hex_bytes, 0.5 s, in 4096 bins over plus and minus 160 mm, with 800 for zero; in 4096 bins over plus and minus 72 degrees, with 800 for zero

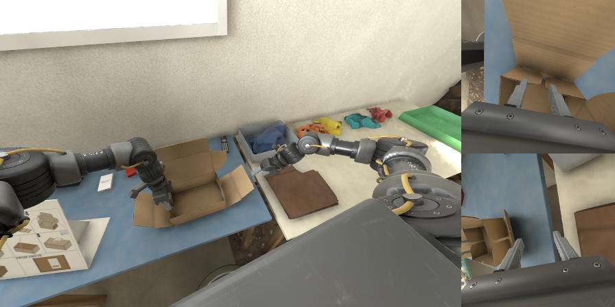R 141 639 452, -54 83 10, 82 50 30, 60. L -272 634 297, 5 99 -12, -35 13 93, 42. Base. Camera 1521, 0 73 68, 100 0 0

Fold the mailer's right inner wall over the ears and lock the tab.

7DA47183F7C48077F953080080080080080080098F800800800
